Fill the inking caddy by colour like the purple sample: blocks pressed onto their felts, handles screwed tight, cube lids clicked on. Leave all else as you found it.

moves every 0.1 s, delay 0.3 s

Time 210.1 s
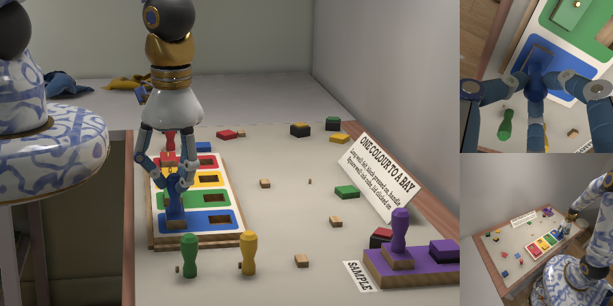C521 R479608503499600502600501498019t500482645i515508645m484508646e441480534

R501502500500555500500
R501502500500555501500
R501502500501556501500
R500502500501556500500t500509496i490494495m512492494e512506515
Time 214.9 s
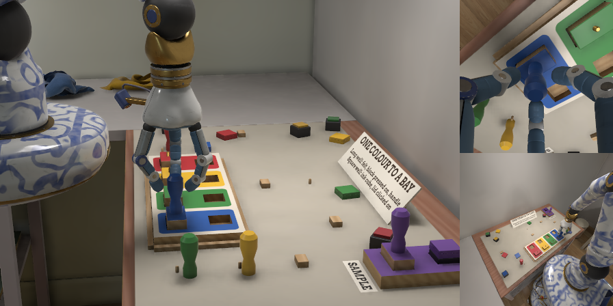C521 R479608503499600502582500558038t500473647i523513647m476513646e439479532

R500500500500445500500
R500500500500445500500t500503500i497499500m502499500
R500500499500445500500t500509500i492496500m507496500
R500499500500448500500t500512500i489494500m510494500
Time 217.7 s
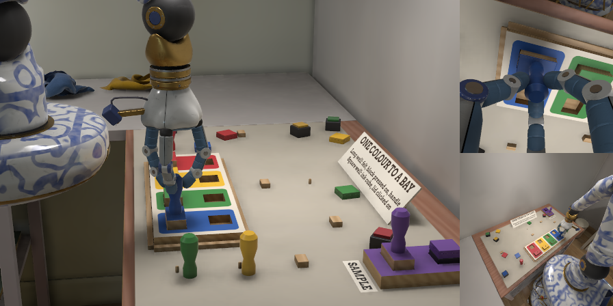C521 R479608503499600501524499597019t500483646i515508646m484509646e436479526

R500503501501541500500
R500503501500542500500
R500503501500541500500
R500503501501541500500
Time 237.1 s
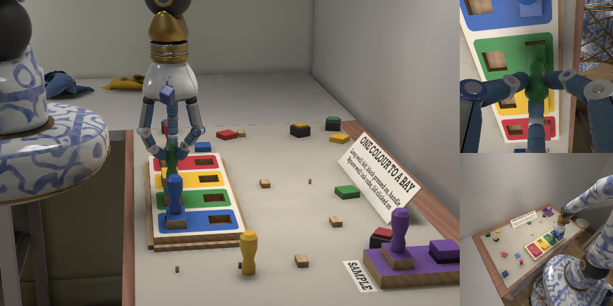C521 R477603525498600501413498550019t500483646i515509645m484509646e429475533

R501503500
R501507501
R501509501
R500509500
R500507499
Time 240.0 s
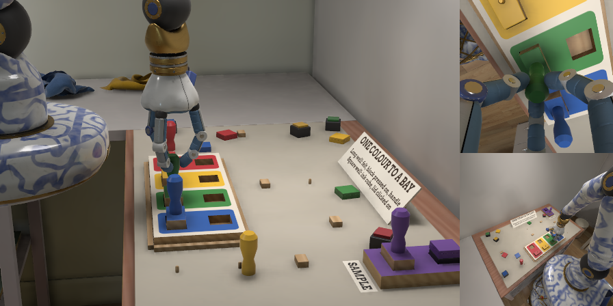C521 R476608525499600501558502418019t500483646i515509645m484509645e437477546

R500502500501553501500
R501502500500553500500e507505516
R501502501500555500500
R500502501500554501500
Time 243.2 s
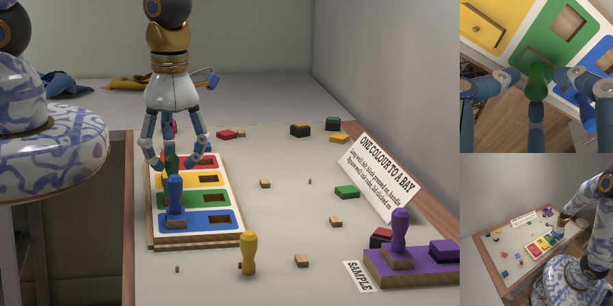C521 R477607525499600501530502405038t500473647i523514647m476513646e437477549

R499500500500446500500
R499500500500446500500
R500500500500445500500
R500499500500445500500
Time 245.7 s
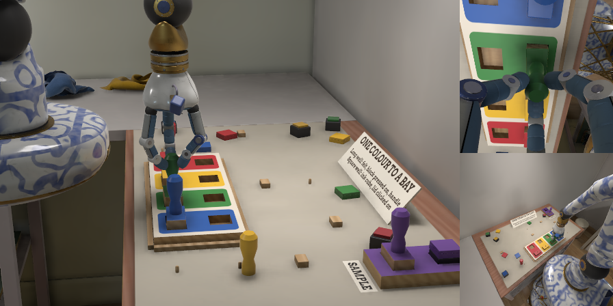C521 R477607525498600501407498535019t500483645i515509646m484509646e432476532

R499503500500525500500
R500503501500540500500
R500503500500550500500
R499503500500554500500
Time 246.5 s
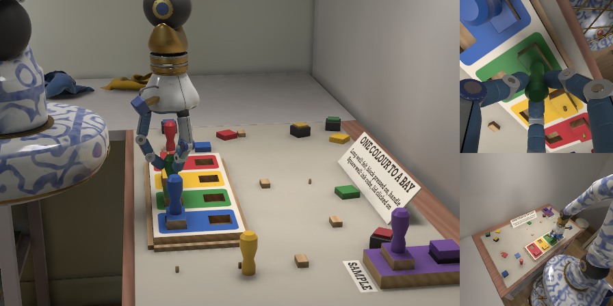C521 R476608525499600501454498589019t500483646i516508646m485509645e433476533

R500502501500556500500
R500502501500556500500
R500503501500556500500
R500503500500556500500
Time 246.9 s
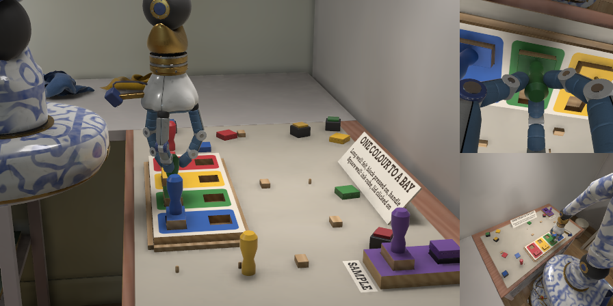C521 R476608525499600501533500595019t500483646i516508646m485509645e434476536

R501502501501556500500
R501502501501556500500
R500503500500555500500
R500503501500555500500
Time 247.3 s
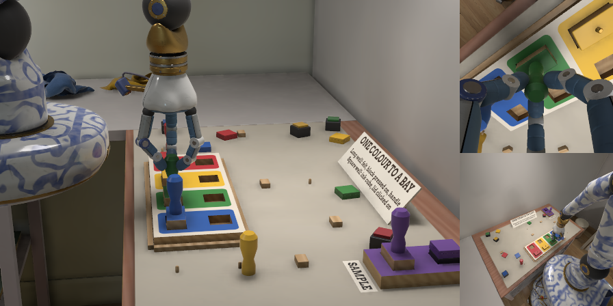C521 R476608525498600501591501542019t500483646i515508646m484508645e435476539

R501502501500556500500
R501502500500556501500e507503513
R501503500500556501500
R501503500500556500500
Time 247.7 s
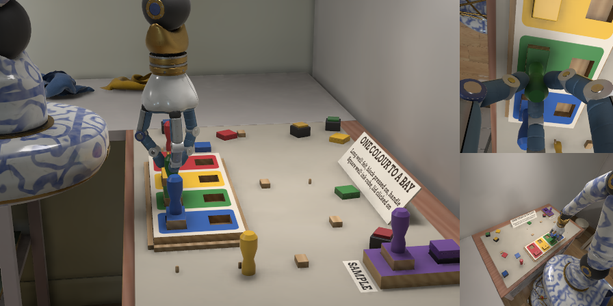C521 R476608525499600501593501464019t500483646i515508646m484508645e436476542

R500502500500556500500
R500502500500556500500
R500503500500556500500
R500503500500555500500
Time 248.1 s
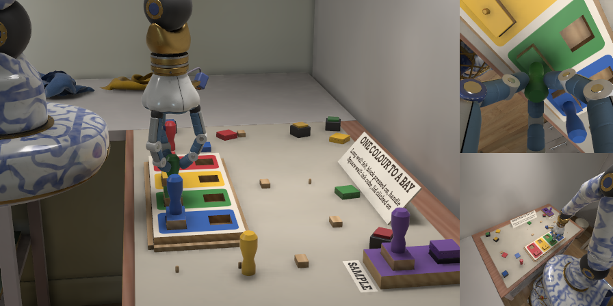C521 R477608524498600501538502407019t500483646i515508646m484508645e438477547

R500502500500556501500
R500502500501555501500
R500503500500556500500
R500503500500556500500
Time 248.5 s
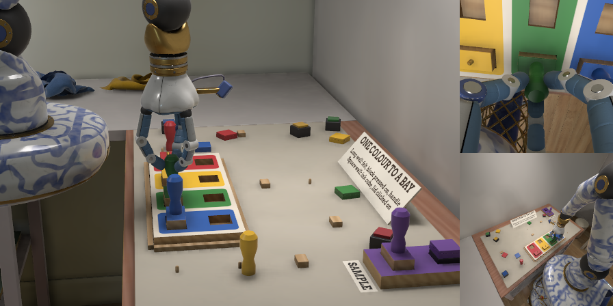C521 R476608524499600501459500409019t500483646i515508646m484509645e439478551

R500502500500555501500e510508521
R500502500500555501500
R500503501500554501500e512511525
R500502501500546501500
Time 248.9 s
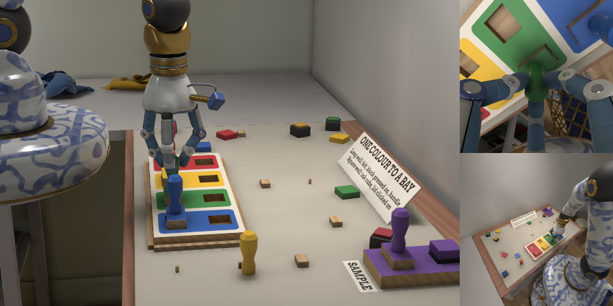C521 R476608524499600501406499467019t500483646i515508645m484509645e441480557

R500502501500534501500t500507497i491495496m509495496
R500500500500519500500t500502499i497498499m503498499
R500498500t500499500i500501500m499500500
R500498500500502500500t500499500i501501500m499501500
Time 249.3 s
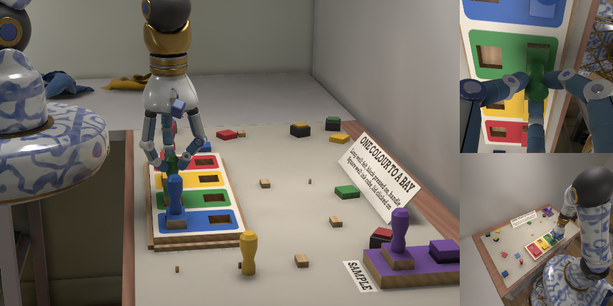C521 R476608524498600501408498540019t500483646i515508646m484509645e445483567

R500499500500499500500t500498500i501501500m498501500
R500500500500488500500t500498500i502501500
R500500500500475500500t500494500i505503500m495503500
R500499500500461499500t500494500i505503500
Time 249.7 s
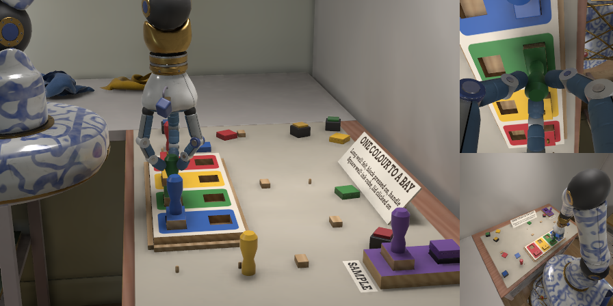C521 R476607524499600501416498555023t500481646i517509646m483509646e446484569

R500499500500451499500
R500500500500447499500t500497501m498502501
R501500500500446500500i502501501
R501500500500445500500
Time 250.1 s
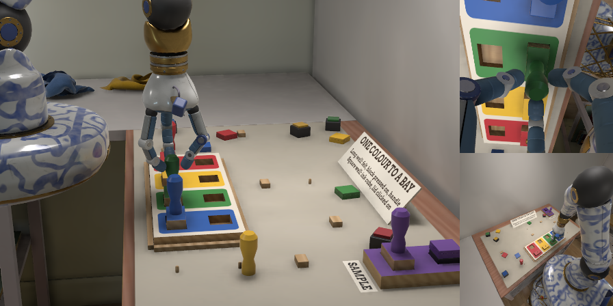C521 R476607524499600501403498523032t500476646i521512646m479512646e444482565

R500500500500445499500i501501500m499500500
R500500500500446499500
R500499500500445499500
R500499500500445499500
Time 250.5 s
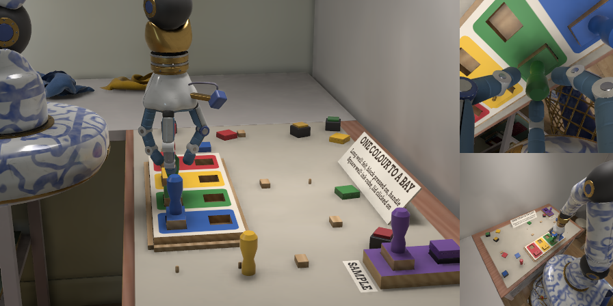C521 R477607524498600501416499447038t500473647i523513647m477513647e441479557

R499500500500446500500
R500500501500445500500
R501500500500446500500
R500500500500446500500
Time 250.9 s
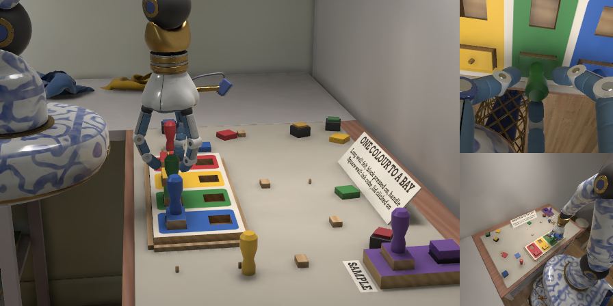C521 R477607524499600501480501402038t500473647i524513646m476513647e438477551

R500500500500445500500
R499500500500445500500
R499500500500445500500
R499500500500446500500
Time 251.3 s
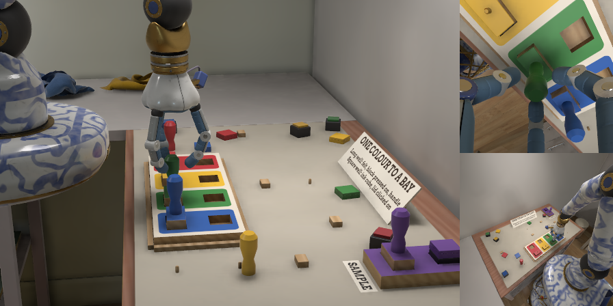C521 R477607524498600501557502418038t500473647i524513646m476513647e437477547

R500500500500446500500
R500499500500445500500
R500499500500445500500
R500500500500445500500
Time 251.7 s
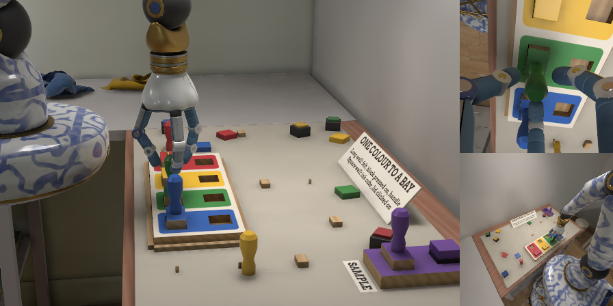C521 R476608525498600501599502484038t500473647i524513646m476513647e436476543

R500500500500445500500
R500500499500445500500
R500500499500445500500
R500500499500446500500
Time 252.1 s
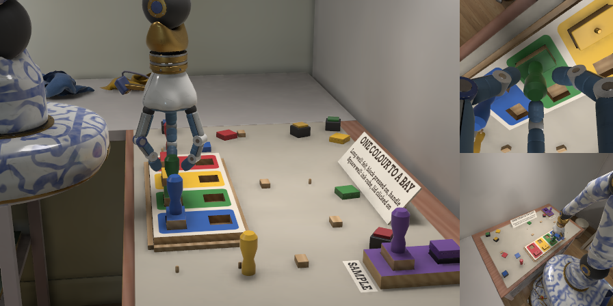C521 R476607525499600501580501560038t500473647i524513646m476513647e434476540

R500500500500445500500
R500500500500445500500
R500500500500446500500t500504500i498499500m503499500
R500499500500445500500t500509500i493496500m507496500
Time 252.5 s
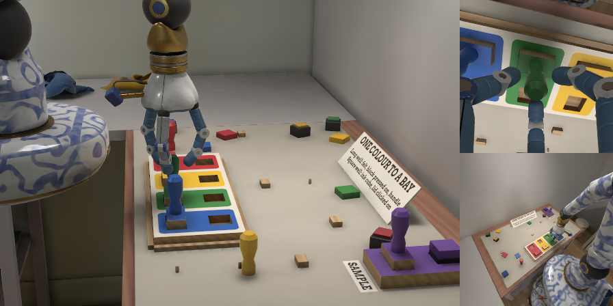C521 R476607525499600501512499599038t500473647i524513646m476513647e434476537

R500499500500447500500t500512500i490494500m511494500
R500500500500455500500t500506500i491495500
R500501500500467500500t500505500i496498500m505497500
R500500500500482500500t500504498i497498498m504498498
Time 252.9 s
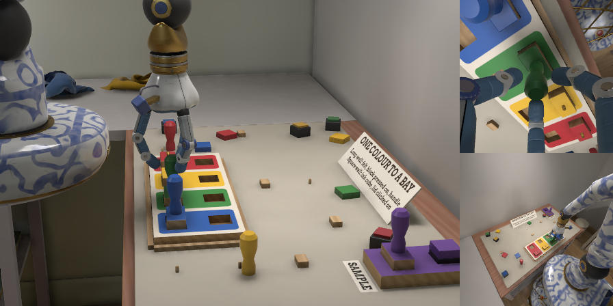C521 R476607525499600501436498577033t500477647i522512646m479512647e432476533

R500500500500493500500t500509496i492495495m509496495
Rt500512494i487492493m514493492
Ri486492492m515492491
Ri487492493m514492492
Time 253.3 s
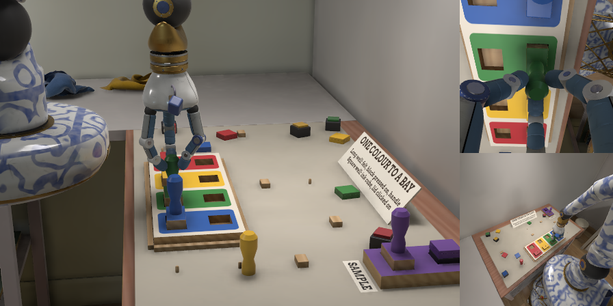C521 R477607525499600501407499536021t500482648i517510647m483509648e432476531

R500502500
R501505499500503500500e503503494
R501504499500513500500e503503494
R500503500500525500500
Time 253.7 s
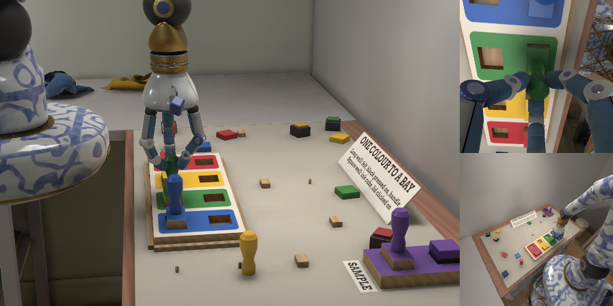C521 R477607525499600501406499535019t500484647i516509646m484509646e432476531

R499503500500539500500
R499503500500550500500
R499503500500554500500
R499503500500556500500
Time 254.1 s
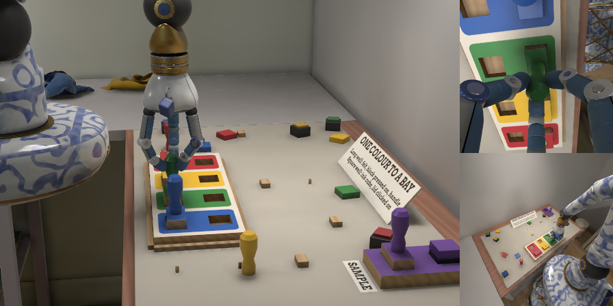C521 R477608525499600501418499558019t500484646i516509646m485509646e432477530

R499503500500556500500
R500503500500556500500
R500503501501555500500
R499503501501556500500
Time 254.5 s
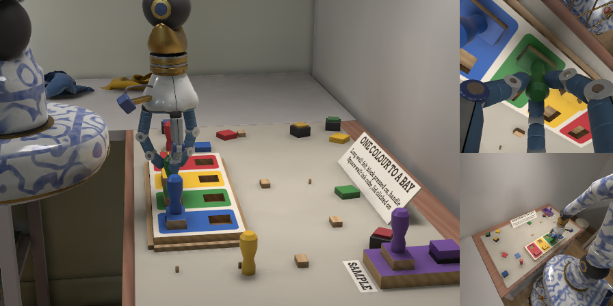C521 R476608524499600501483499599019t500484646i516509646m485509646e433476534

R499503501500556500500
R500503501500556500500
R500503501500555500500
R500503501500555500500
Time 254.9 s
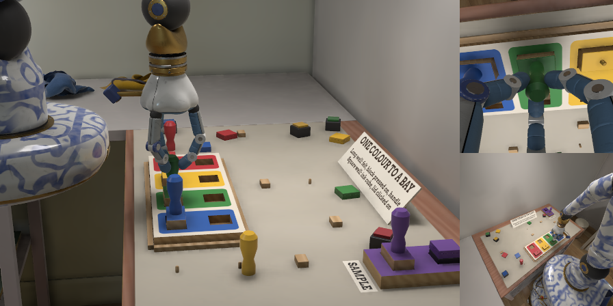C521 R476608524499600501560500580019t500484646i516509646m484509646e434476537

R500503501500556500500
R501503501501555500500
R501503502501556500500
R501503501500556500500
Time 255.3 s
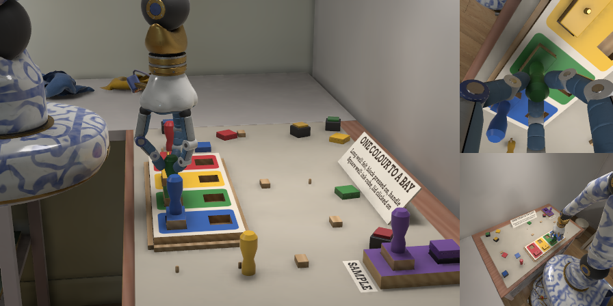C521 R476608524499600501599501513019t500484646i516509646m484509646e435476540

R501503501500556501500e507503513
R501503501501555500500
R501503501500555500500
R501503501500555501500
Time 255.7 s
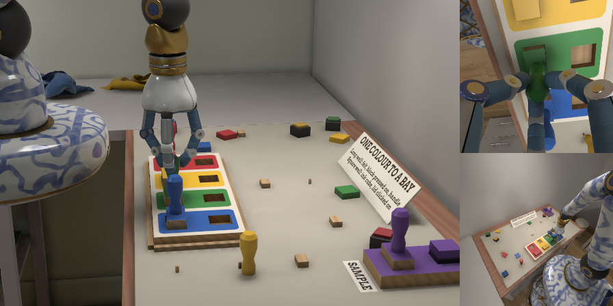C521 R476608525499600501577502437019t500484646i516509646m484509646e436477543

R501503501500555501500
R501503500500556500500
R501503500500555500500
R501503500500556500500
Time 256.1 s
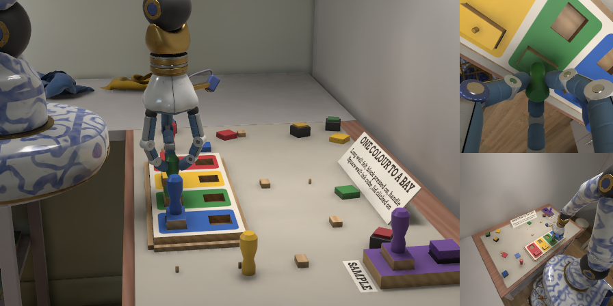C521 R476608525498600501508501400019t500484646i516509646m484509646e438477548

R501503500500556501500
R500503500500556501500
R500503500500555501500e510507518
R500503500500555500500
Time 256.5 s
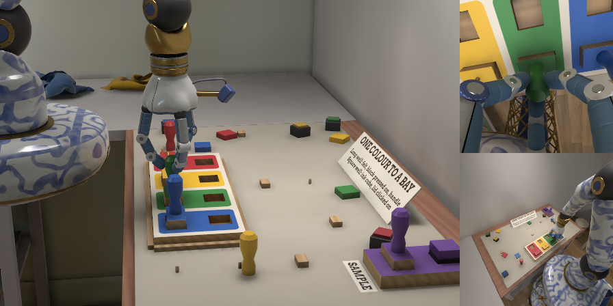C521 R477608524499600501434500425019t500484646i516509646m484509646e440478553

R500503500500556500500
R500503500501554501500e512512524
R500503500501546501500
R500502500500534501500t500508496i490495495m510495495
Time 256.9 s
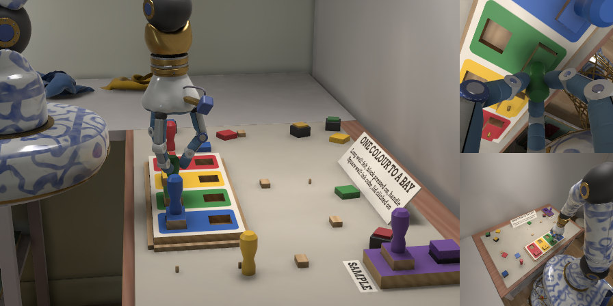C521 R477608524499600501400499496019t500484646i516509646m485509646e443481560

R499500500500520500500t500503499i496498499m504498499
R500498501t500499500i501500500m499500500
Rt500499500i501500500m499500500
R499500500500498500500t500498500i501501500m499501500
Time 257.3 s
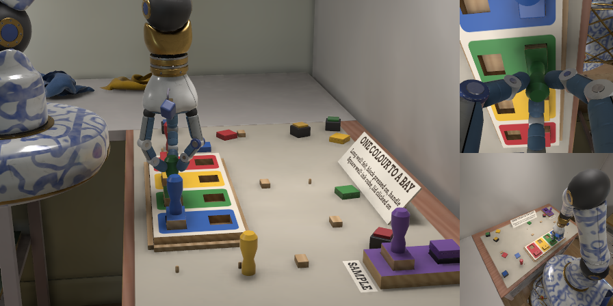C521 R477608523499600501415498552019t500484646i516509646m484509646e446484568

R499500500500488500500t500498500i501501500m498501500
R500500500500476500500t500493500i505503500m495503500
R500500500500462500500t500491500i506504500m494503500
R500500500500451499500t500493500i504503500
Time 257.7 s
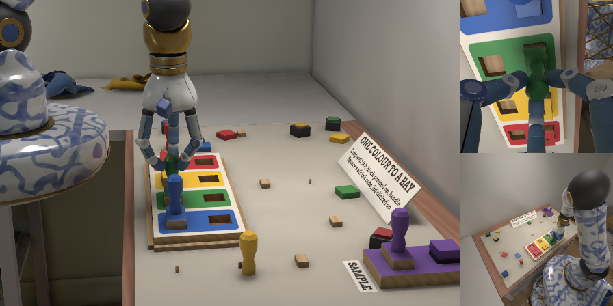C521 R476608524499600501415499552023t500481647i518510646m483510647e445484568

R500499500500446499500t500497500
R500499500500447499500i501500500m499501500
R501500500500447499500
R501500500500446499500
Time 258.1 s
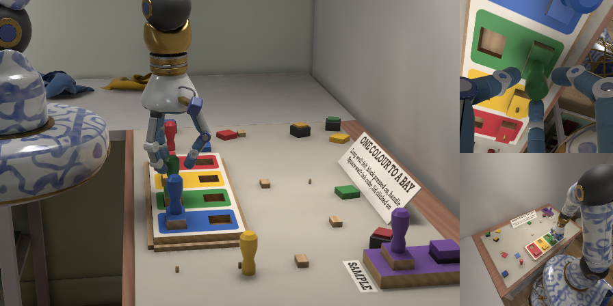C521 R476608524499600501400499495037t500473647i523513646m477513647e443482563

R500500500499446499500
R500500500499446500500
R500500500500447500500
R500500500500446500500
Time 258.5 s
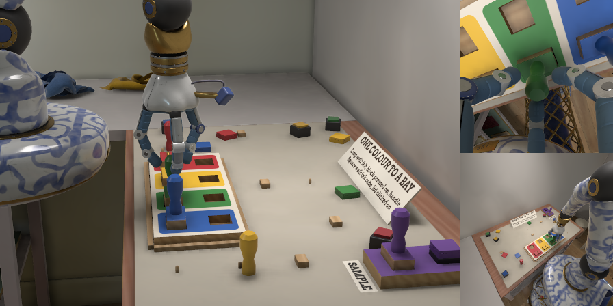C521 R477608524499600501434500425038t500473647i524513646m477514647e440479555

R499500500500446499500
R500499501500446499500
R500499500500447500500
R500500500500447500500
